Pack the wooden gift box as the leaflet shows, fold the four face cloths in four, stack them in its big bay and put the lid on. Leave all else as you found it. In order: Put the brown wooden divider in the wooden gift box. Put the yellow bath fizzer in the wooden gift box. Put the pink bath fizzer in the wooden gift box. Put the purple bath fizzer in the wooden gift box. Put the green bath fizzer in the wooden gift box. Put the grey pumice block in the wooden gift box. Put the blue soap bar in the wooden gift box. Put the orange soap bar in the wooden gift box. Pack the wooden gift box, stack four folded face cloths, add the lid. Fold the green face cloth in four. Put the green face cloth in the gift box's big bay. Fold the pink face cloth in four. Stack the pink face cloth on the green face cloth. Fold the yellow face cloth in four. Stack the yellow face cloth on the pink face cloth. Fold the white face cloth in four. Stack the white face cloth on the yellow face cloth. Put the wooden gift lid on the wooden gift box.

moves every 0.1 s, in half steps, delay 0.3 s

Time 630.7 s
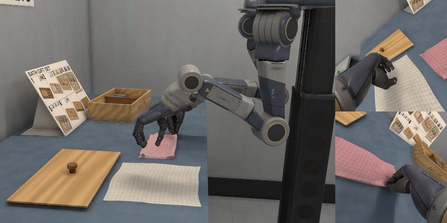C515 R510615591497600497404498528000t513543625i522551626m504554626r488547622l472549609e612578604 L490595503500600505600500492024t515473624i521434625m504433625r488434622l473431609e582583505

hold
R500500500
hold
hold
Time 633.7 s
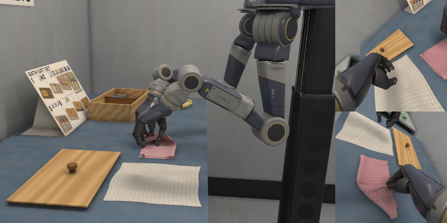C515 R488608566506600501448504415000t512544625i522550626m503555626r488547622l472549609e562579620 L490595503500600505600500492024t515473624i521434625m504433625r488434622l473431609e582583505

R506502469500468500500
R510504469500468500500e465480499
R512504470500466500500e468482498
R514504469502466500500
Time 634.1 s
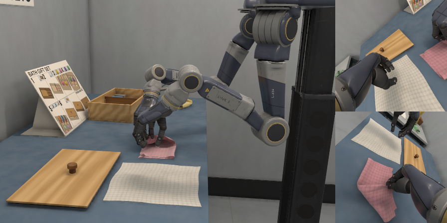C515 R488608559505600504472505404000t512545625i522550626m503556626r488547622l472549609e554575619 L490595503500600505600500492024t515473624i521434625m504433625r488434622l473431609e582583505

R518504470502468500500t508537481
R520504472500468500500
R521504472500468500500
R523506475500468500500
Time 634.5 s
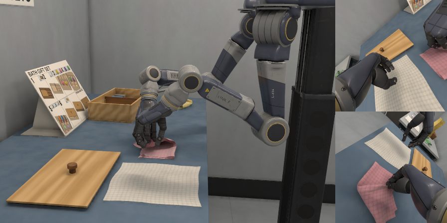C515 R490609552504600506497506400000t511545625i522550626m503556626r488547622l472549609e546571618 L490595503500600505600500492024t515473624i521434625m504433625r488434622l473431609e582583505

R524506477502466500500
R528506478502466500500
R528506478500468500500
R530506481500468500500
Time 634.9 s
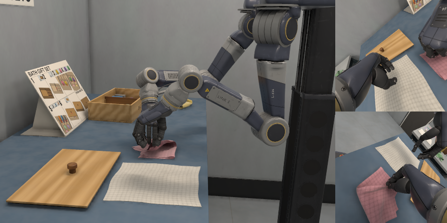C515 R494610546503600507522507403000t511546624i522550625m503557627r488547622l472549609e542568614 L490595503500600505600500492024t515473624i521434625m504433625r488434622l473431609e581583505

R533506486502468500500
R532508488502468500500
R532508489500470500500
R527508492500476500500
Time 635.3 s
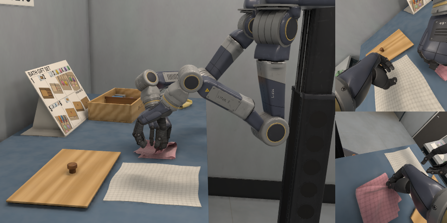C515 R500611541500600509546508411000t511546624i522549625m503557627r488547622l472549609e539566611 L490595503500600505600500492024t515473624i521434625m504433625r488434622l473431609e581583505

R520506495500482500500m502485493
R511502497
R504502499500498500500
hold
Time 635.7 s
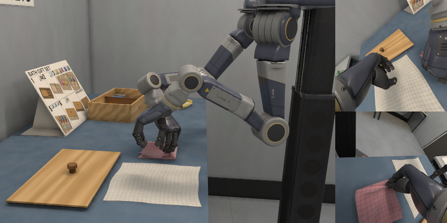C515 R506613539498600509564509424000t511546624i522549625m503557627r488547622l472549609e538565608 L490595503500600505600500492024t515473624i521434625m504433625r488434622l473431609e581583505

R502500500
hold
hold
hold
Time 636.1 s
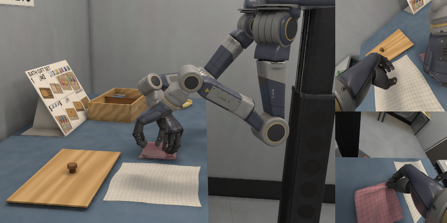C515 R507613538498600509567508427000t511546624i522549625m505558627r488547622l472549609e538565607 L490595503500600505600500492024t515473624i521434625m504433625r488434622l473431609e581583505

hold
hold
hold
R504500501
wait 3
R504504499
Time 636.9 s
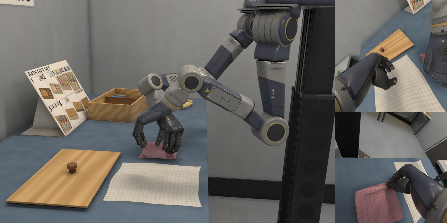C515 R508613538498600509567508426000t511546624i522549625m505558627r488547622l472549609e538565607 L490595503500600505600500492024t515473624i521434625m504433625r488434622l473431609e581583505

R506506500t508535482
R508508500t507524489i498488494m500490495r500504500l500504501
R508506500t505501497i499504500m500499497r500511501l500508501
Rt503484500i499513500m500506498r500515501l500514501
Rt504493501i498506501m500494499r500503499l501503500
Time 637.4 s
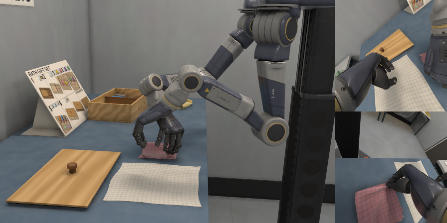C515 R508614538498600509567508426000t511546624i522549625m505558627r488547622l472549609e538565607 L490595503500600505600500492024t515473624i521434625m504433625r488434622l473431609e581583505

R502498500t505485501i498511500m500502500r500506499l500506499
R502494500t501487500i498512500m500508500r500508499l500510499
R502488500t500489500i499511500l499511500
R502482500i500506500r500507500l501508500
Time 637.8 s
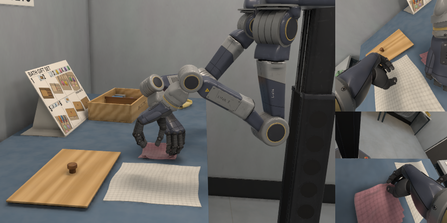C515 R509614538498600509567508426006t515537625i522557626m504558626r487558622l472559610e539566608 L490595503500600505600500492024t515473624i521434625m504433625r488434622l473431609e581583505

R500476500l501503500
R500476500t500498500i500502500m500502500r500503500l501503500
R502480500500508502500t500497500i500503500m500503500r500504500l500503500
R501486502500516502500r500503500
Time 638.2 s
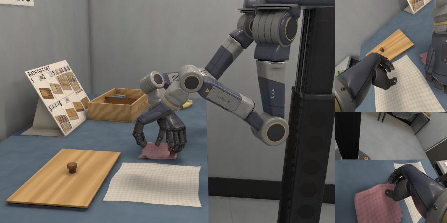C515 R509610538498600509567508426028t515525625i521568625m504568625r487568622l472571609e538565608 L490595503500600505600500492024t515473624i521434625m504433625r488434622l473431609e581583505

R501492504498526500500
R500494506498532500500l500501500
R500498506498534500500
R501498504496534499500e526516521
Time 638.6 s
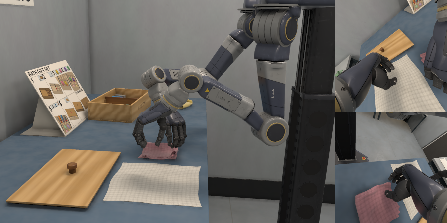C515 R509607538498600509561509421033t515523625i521571625m504571625r487572622l472573609e539566609 L490595503500600505600500492024t515473624i521434625m504433625r488434622l473431609e581583505

R500498506496534499500
R500498506498534500500
R500498506498534500500
R499496506498534501500
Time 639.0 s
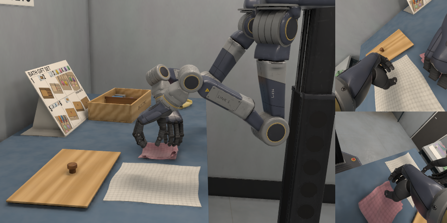C515 R509606540501600507538506408033t515523625i521571625m504571625r487572622l472574609e544570613 L490595503500600505600500492024t515473624i521434625m504433625r488434622l473431609e582583505

R499496504498534501500
R499498504496534499500
R500498506496534499500
R500498506498534501500
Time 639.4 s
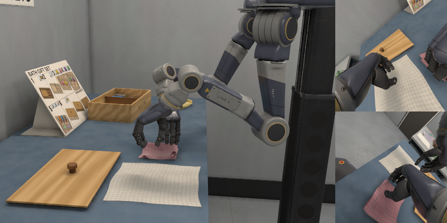C515 R508605541502600505512504401033t515523625i521571625m504571625r487572622l472574609e551574615 L490595503500600505600500492024t515473624i521434625m504433625r488434622l473431609e582583505

R500498506498534501500
R501498504498534500500
R501498504498534500500
R500498506498534500500
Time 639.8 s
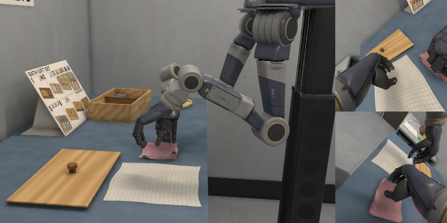C515 R508604542503600501486502401033t515523625i521571625m504571625r487572622l472574609e559577616 L490595503500600505600500492024t515473624i521434625m504433625r488434622l473431609e582583505

R500500506498534501500
R503502505498534501500
R503504503500534502500
R503506505500534500500
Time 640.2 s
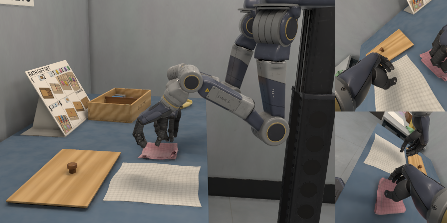C515 R507603543504600498460500408033t515523625i521571625m504571625r487572622l472574609e566580616 L490595503500600505600500492024t515473624i521434625m504433625r488434622l473431609e582583505

R503506505500534502500
R503506505500534502500
R503506503500534502500
R503506503500534502500
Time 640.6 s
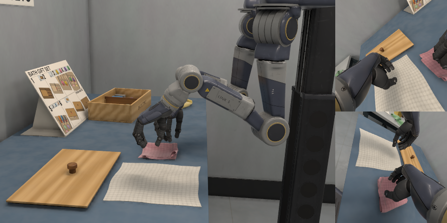C515 R508604544503600497438499422033t515523625i521571625m504571625r487572622l472574609e574582615 L490595503500600505600500492024t515473624i521434625m504433625r488434622l473431609e582583505

R501506502500534502500
R503506505500534500500
R503506505500534500500
R503506503500534502500
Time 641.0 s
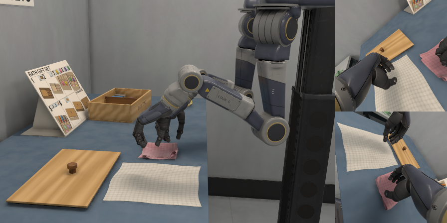C515 R508605545500600495419498441033t515523625i521571625m504571625r487572622l472574609e579583614 L490595503500600505600500492024t515473624i521434625m504433625r488434622l473431609e582583505

R501508502500534502500
R503508505500534502500
R503506505500534502500
R503506505500534500500
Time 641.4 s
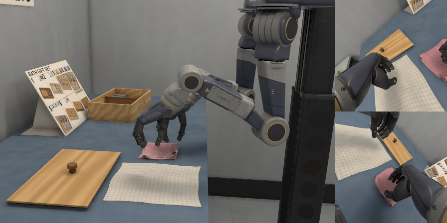C515 R508606545498600495407497464033t515523625i521571625m504571625r487572622l472574609e581583614 L490595503500600505600500492024t515473624i521434625m504433625r488434622l473431609e582583505

R501506504500534500500
R501506502500534502500
R501504502500528502500
R501502502500518500500
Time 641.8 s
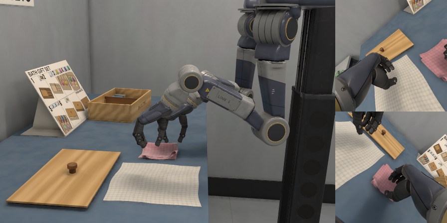C515 R508607546497600495401496490033t515523625i521571625m504571625r487572622l472574609e580583613 L490595503500600505600500492024t515473624i521434625m504433625r488434622l473431609e582583505

R502502500500510500500
hold
hold
hold
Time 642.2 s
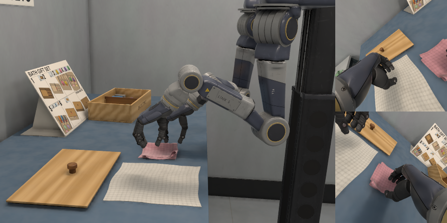C515 R508608547495600496400495508033t515523625i521571625m504571625r487572622l472574609e576582612 L490595503500600505600500492024t515473624i521434625m504433625r488434622l473431609e582583505

hold
R504506501t500499500i500501500m500501500r500501500l500501500
R504512501
R506518500m500501500
R508520500
R506520500
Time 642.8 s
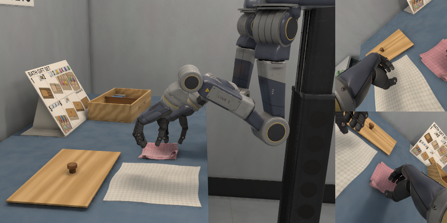C515 R508609547495600496401495509034t515522625i521572625m504571625r487572622l472574609e576582612 L490595503500600505600500492024t515473624i521434625m504433625r488434622l473431609e582583505

R502520500
R502518500
R502516500
R500516500
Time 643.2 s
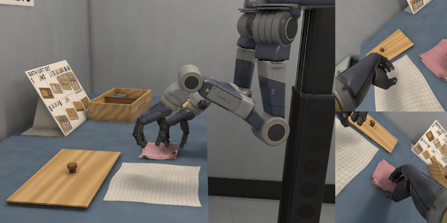C515 R509613547495600496400495509035t515522625i521572625m504572625r487573622l472575609e578583612 L490595503500600505600500492024t515473624i521434625m504433625r488434622l473431609e582583505

R500516500
R502514500
R502510500
R502506500
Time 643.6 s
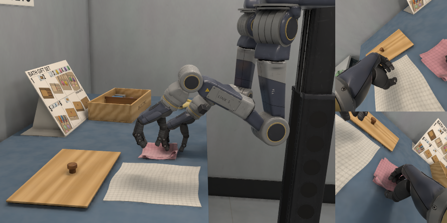C515 R509616547495600496400495509035t515522625i521572625m504572625r487573622l472575609e579583612 L490595503500600505600500492024t515473624i521434625m504433625r488434622l473431609e582583505

hold
hold
hold
hold
R498502501t500506500i500495500m500495500r500495500l500495500
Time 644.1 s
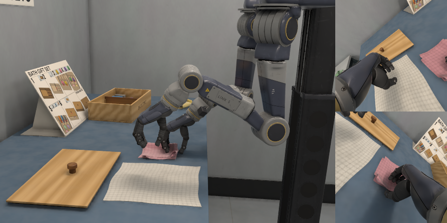C515 R509618547495600496401495509035t515522625i521572625m504572625r487573622l472575609e580583613 L490595503500600505600500492024t515473624i521434625m504433625r488434622l473431609e582583505

R496502501
R496502501t500506500i500495500r500495500l500495500
R496502501t500505500i500494500m500495500r500495500l500495500
R496502501t500505500i500494500m500495500r500495500l500495500
R494502500t500505500i500494500m500495500r500495500l500495500
R494502500t500505500i500494500m500495500r500495500l500495500
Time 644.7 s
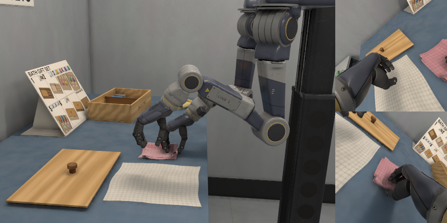C515 R508618547495600496401495509024t515528625i521567626m504568625r487568622l472569609e579583612 L490595503500600505600500492024t515473624i521434625m504433625r488434622l473431609e582583505

R496502501t500505500i500494500m500495500r500495500l500495500
R496502501t500505499i500494499m500495500r500495500l500495500
R496504501t500506499i500493499m500495500r500494500l500495500
R498504501t500506500i500494500m500495500r500494500l501494500
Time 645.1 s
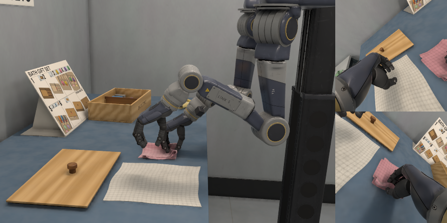C515 R507618547495600496401495509013t515533625i521560626m504561625r487561622l472563609e578583612 L490595503500600505600500492024t515473624i521434625m504433625r488434622l473431609e582583505

Ri500495500m500495500r500494500l501494500
Rt500506500i500494499m500495500r500494500l500494500
Rt500503499i500493498m500495500r500494500l500495500
Rm500494500l500496500
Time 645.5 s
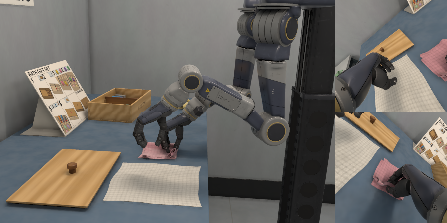C515 R506618547495600496401495509004t515537625i521554626m504557625r487555622l472557609e578582612 L490595503500600505600500492024t515473624i521434625m504433625r488434622l473431609e582583505

Rm500494499
Rt500506498i499498499m500498499
Rt502520494i498493497m500496497
Rt504532487i498486494m500493496
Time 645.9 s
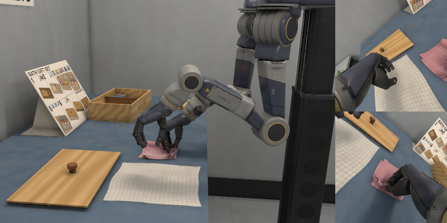C515 R506617547495600496401495509001t515536626i522551626m504553626r487548622l472551609e578582612 L490595503500600505600500492024t515473624i521434625m504433625r488434622l473431609e582583505

Rt505540480i498480490m501490494
hold
Ri497480490
hold
